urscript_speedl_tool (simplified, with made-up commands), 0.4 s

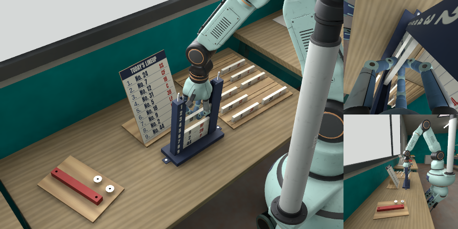R 108 886 941, 0 100 0, -65 0 76, 7, tips 0 -17 146, 6 6 144, -7 6 144. Base. Camera 1036, 2 69 72, 100 -3 0

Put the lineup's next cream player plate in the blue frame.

speedl(in_tool([0.002, -0.002, 0.072, 0.00, 0.00, 0.00]), a=5)
rq_move(255)
set_thumb([0.000, -0.005, 0.003])
set_index([0.005, 0.007, 0.003])
set_middle([-0.003, 0.007, 0.003])
set_base([0.000, 0.000, 0.000])
